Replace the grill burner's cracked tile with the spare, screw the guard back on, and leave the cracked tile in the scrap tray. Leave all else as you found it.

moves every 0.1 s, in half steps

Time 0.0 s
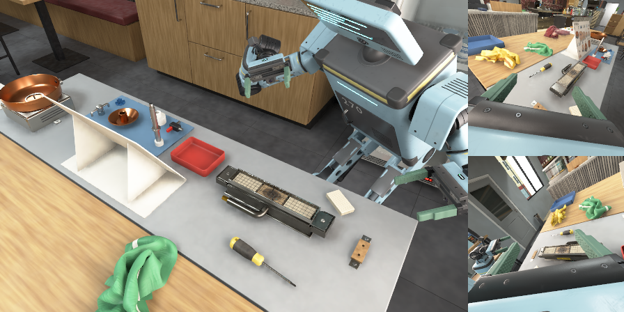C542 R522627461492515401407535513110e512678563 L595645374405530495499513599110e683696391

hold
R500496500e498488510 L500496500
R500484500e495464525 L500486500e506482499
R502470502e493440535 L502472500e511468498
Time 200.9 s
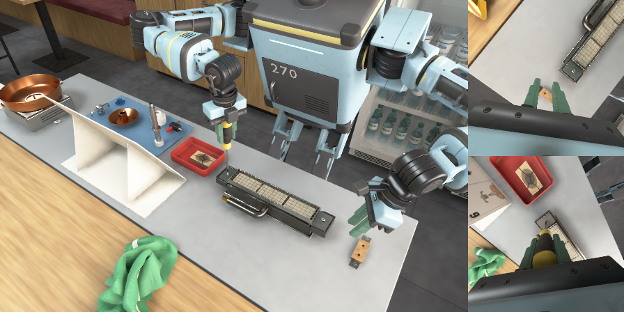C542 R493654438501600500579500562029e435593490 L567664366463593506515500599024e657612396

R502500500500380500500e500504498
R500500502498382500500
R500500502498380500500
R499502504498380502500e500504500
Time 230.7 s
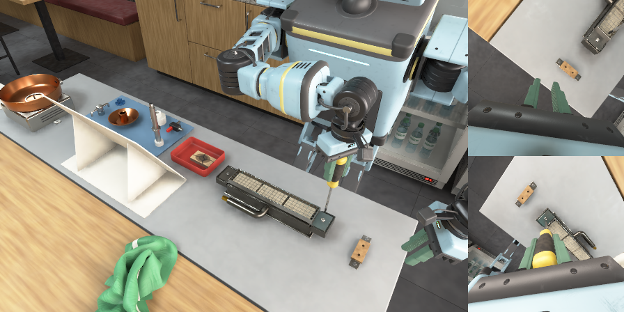C542 R559645391499600500409500458029e500600440 L593664348463593506515500599024e682612377

R498500500500500500500
hold
R500502500
R502516502
R502530502
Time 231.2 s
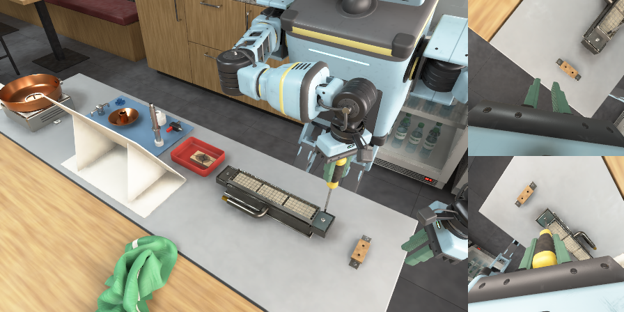C542 R559646391499600500409500458029e500601440 L593664348463593506515500599024e682612377

R502534500
R502528500
R500520500
R500514500
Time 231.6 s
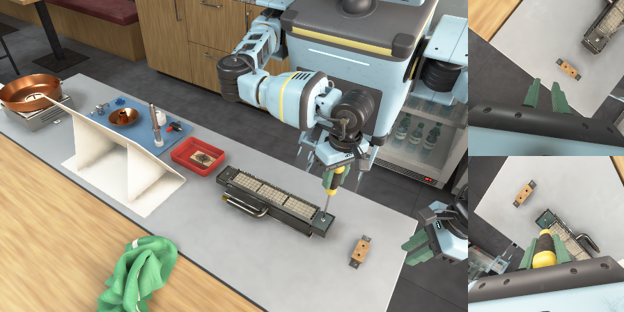C542 R559652391500600500409500458029e499605440 L593664348463593506515500599024e682612377

R500512500
R500510500
hold
R500504502
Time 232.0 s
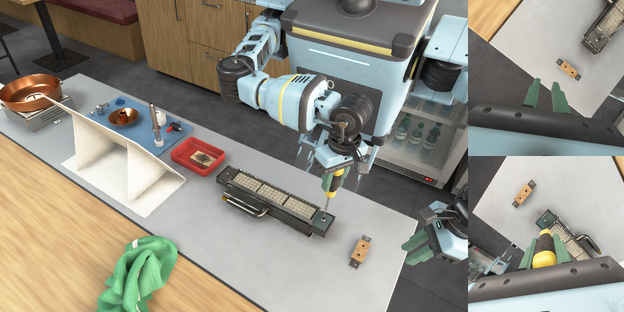C542 R559654391500600500409500458029e499606440 L593664348463593506515500599024e682612377

hold
hold
R500506500502546500500
R500506500502594500500e500504500
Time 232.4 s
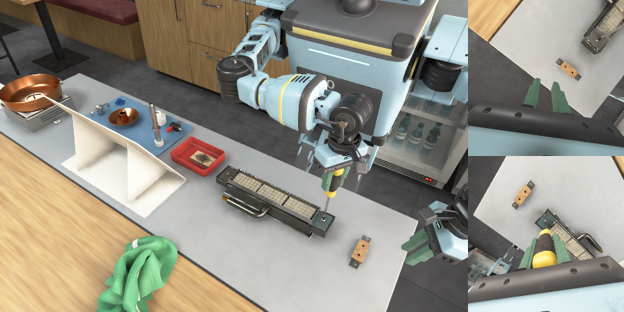C542 R559654391500600500405500470029e499606440 L593664348463593506515500599024e682612377

R500506502502616500500
R501504504500618502500
R502504502502620502500
R500506502502620500500e502504498
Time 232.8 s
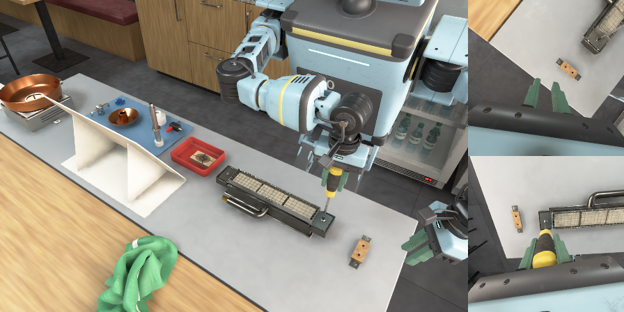C542 R560654391500600499415500553029e499607440 L593664348463593506515500599024e682612377

R500506502502622500500
R499506504502622500500
R500506502504620501500
R500506502504620501500
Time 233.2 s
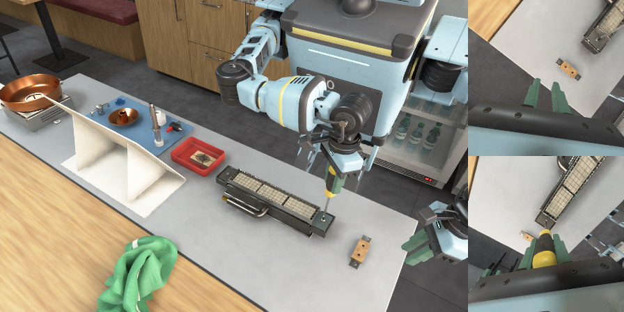C542 R560654391500600499487501599029e499609440 L593664348463593506515500599024e682612377

R500506502504622501500e507506497
R500506502504622501500
R502506502504620501500
R502506502504620501500
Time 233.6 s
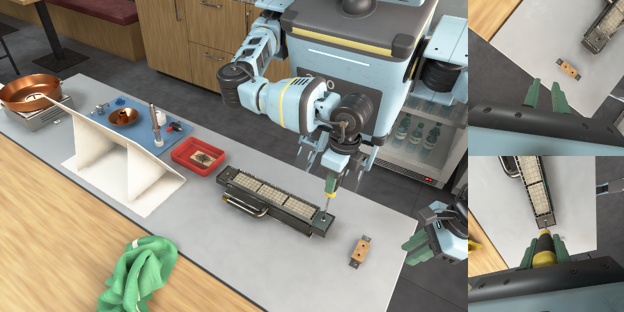C542 R560654391500600498569501573029e500610440 L593664348463593506515500599024e682612377

R502506502504622501500
R500506502504622499500e504510499
R500506502504620499500
R500506502504620499500
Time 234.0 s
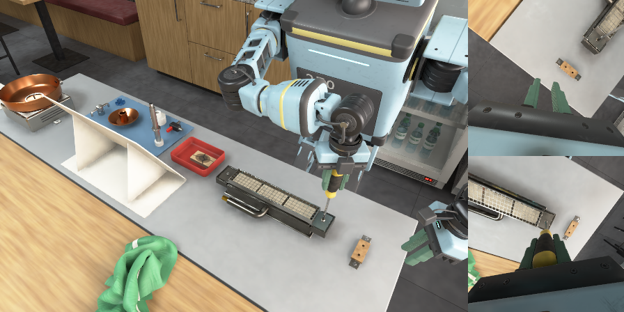C542 R559654390499600499600501492029e501612440 L593664348463593506515500599024e682612377

R501506504502620500500
R501506504502620500500
R499506504502620498500e504516501
R500506502502616498500
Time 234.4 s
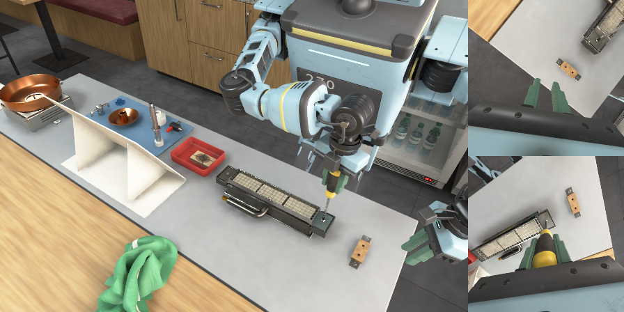C542 R559654391499600499557500418029e502616440 L593664348463593506515500599024e682612377

R500500502502578498500e502502500
R500492502502526498500e498482498
R502490500502460498500e486442497
R502492500500410498500e487428495
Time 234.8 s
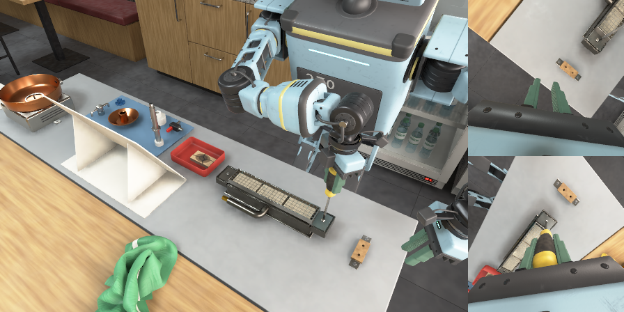C542 R559653391500600500539500408029e501611440 L593664348463593506515500599024e682612377

R500496498500386498500e492452498
R500498500500384498500
R504500501500380500500
R502498502498380500500e502494498
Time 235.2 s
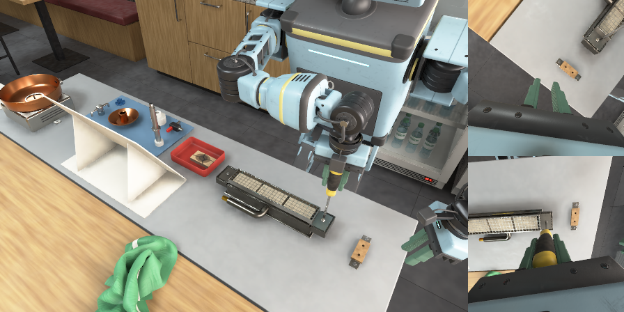C542 R560653391500600500595500469029e500605440 L593664348463593506515500599024e682612377

R502500500500380500500
R498500500500380498500
R498502500500382498500e498496500
R500498502498380500500
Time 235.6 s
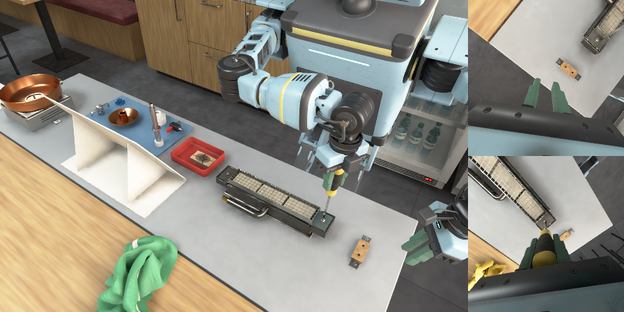C542 R560653391500600501584500554029e499604440 L593664348463593506515500599024e682612377

R499498504498380500500
R502498502500380500500
R500500502500380500500e502494498
R500500500500380500500
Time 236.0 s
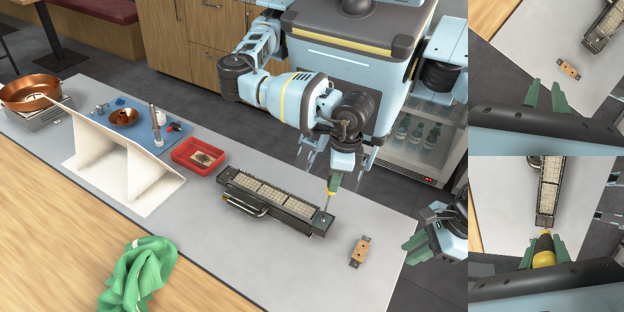C542 R560653391500600500511500599029e499604440 L593664348463593506515500599024e682612377

R500500500500380500500
R498500500500382498500e498496502
R498498500500382498500
R498498502498384500500
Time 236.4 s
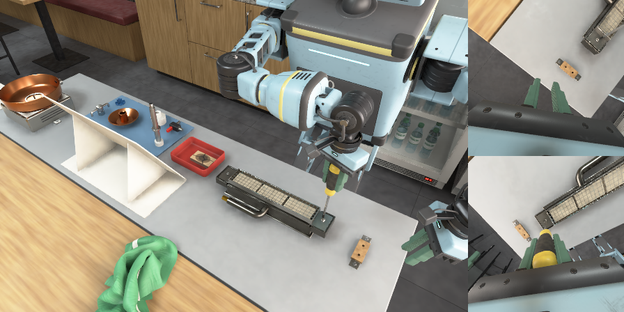C542 R559653391500600501431499572029e499603440 L593664348463593506515500599024e682612377

R500502502498382500500e498498500
R498500498500382498500
R498500498500382498500
R502500498500386500500e500496502
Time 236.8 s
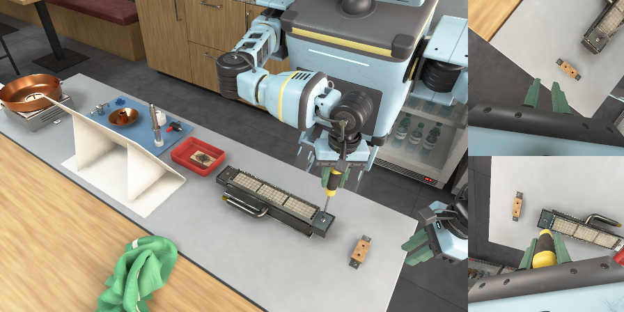C542 R559653391500600500400500493029e499603440 L593664348463593506515500599024e682612377

R500504498500420500500
R500512498500466500500
R498514500500526500500
R500506502500578500500
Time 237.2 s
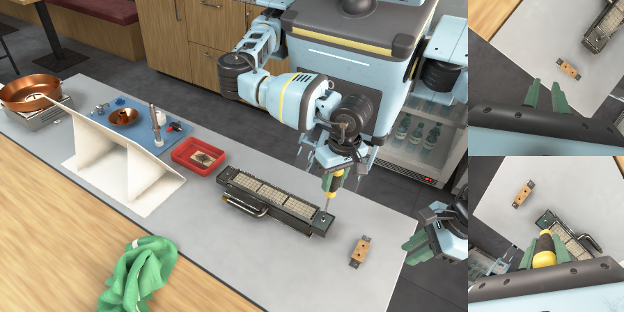C542 R559654391500600500406500466029e499603440 L593664348463593506515500599024e682612377

R500504502500610500500e498502500
R499504504500618500500
R500504502502620500500
R502504502502616502500
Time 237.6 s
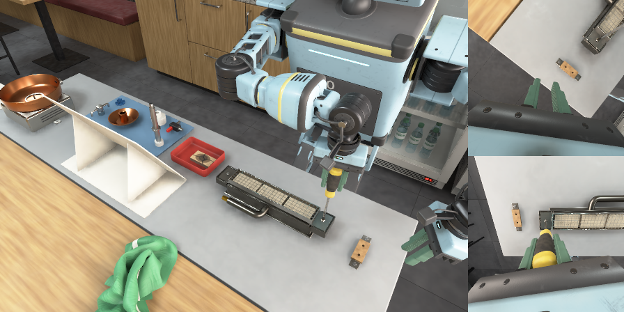C542 R559654391501600499412501547029e498604440 L593664348463593506515500599024e682612377

R502504500504618503500e506500499
R500504500504620501500
R500504502502622500500
R499504504502622500500
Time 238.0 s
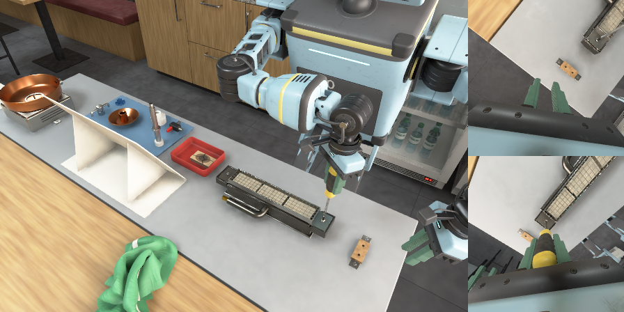C542 R560654391500600499479501598029e499605440 L593664348463593506515500599024e682612377

R500504500504622501500e502502498
R502504502504620501500
R502504502504620501500
R502504502504622501500
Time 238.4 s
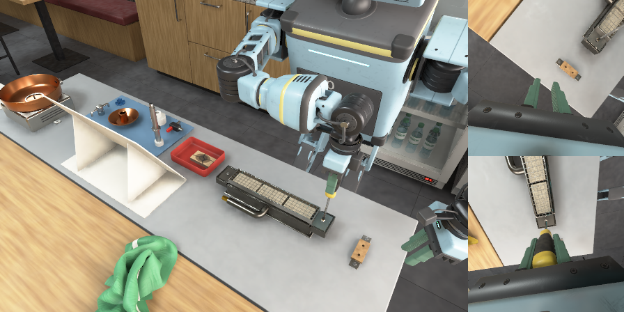C542 R560654391499600499562501578029e499605440 L593664348463593506515500599024e682612377

R500504502504622499500e502504500
R499504504502622498500
R499504504502622498500
R500504500504620499500
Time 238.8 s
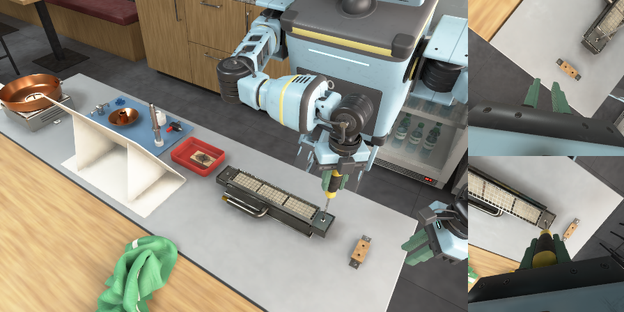C542 R559654391499600499600501500029e499606440 L593664348463593506515500599024e682612377

R502506500504620499500e504508499
R500506502502620498500
R499506504500620498500
R500506502502622498500
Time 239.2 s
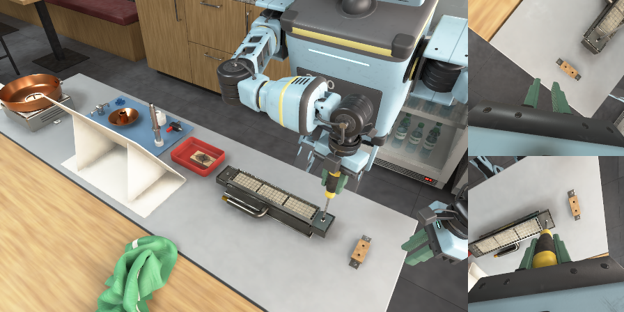C542 R559654391499600499564500423029e500608440 L593664348463593506515500599024e682612377

R500506502502594498500e502506498
R504506501502548500500
hold
hold
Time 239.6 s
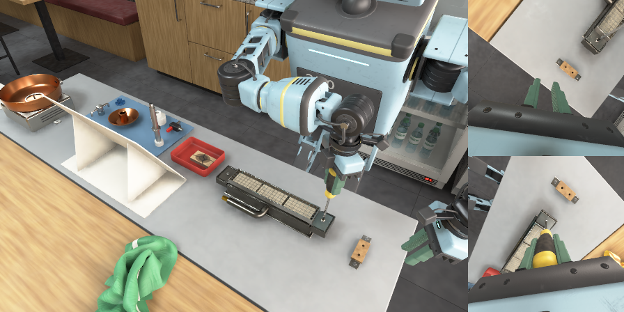C542 R559654391499600500525500403029e500608440 L593664348463593506515500599024e682612377

hold
R502498500
R498490502501492496500
R500490502501450496500
R502494500500406498500
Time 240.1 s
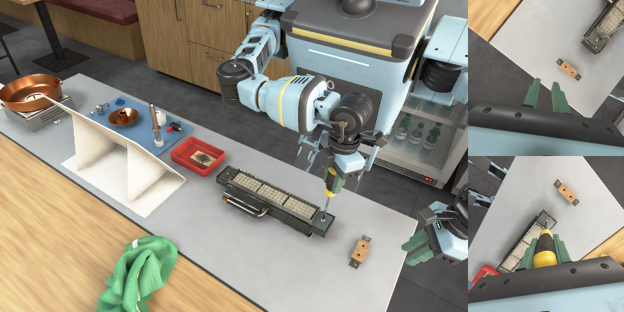C542 R559653391500600500540500408029e499608440 L593664348463593506515500599024e682612377

R504498501500386500500e502490498
R502498498500382500500
R502500500500382500500
R502500500500380500500e500492500
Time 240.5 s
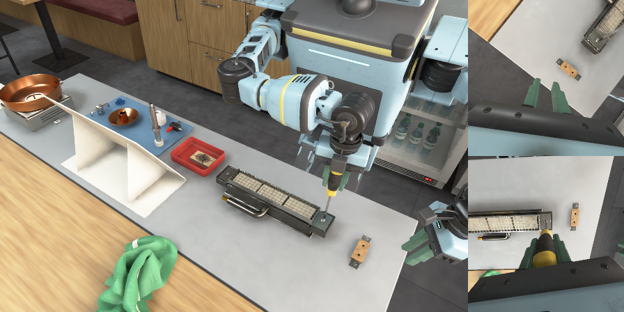C542 R560653391500600500596500471029e500607440 L593664348463593506515500599024e682612377

R502500500500380500500
R498498500500382498500
R498500502500382498500e496494501
R500500502500378500500
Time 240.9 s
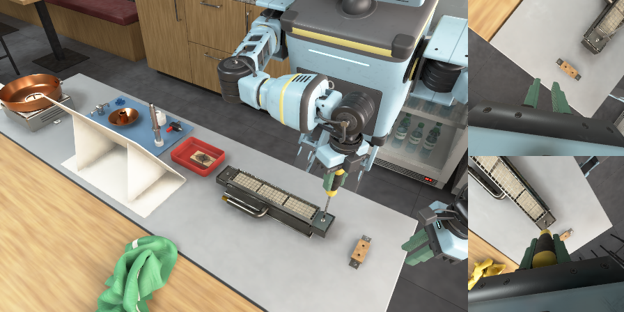C542 R560653391500600501583500555029e500605440 L593664348463593506515500599024e682612377

R499500504498378500500
R500500500500382498500e498494502
R498500500500380498500
R500498500500380500500
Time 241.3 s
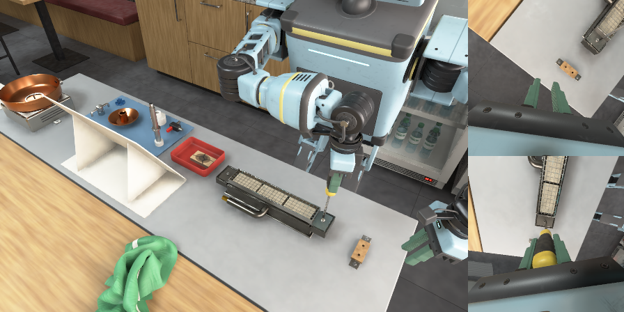C542 R560653391500600501509499600029e499604440 L593664348463593506515500599024e682612377

R499500504498382500500
R500500502498380500500e498494500
R498500500500382500500
R498498500500384500500
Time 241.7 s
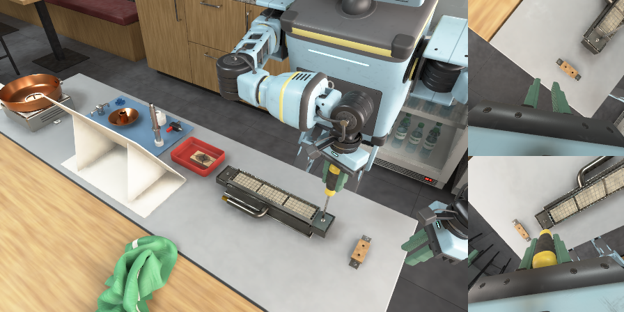C542 R559653392499600500429499571029e499604440 L592664348463593506515500599024e682612377

R498498498500382498500e500494500
R498500498500382498500
R498500498500382498500
R502502502498388500500
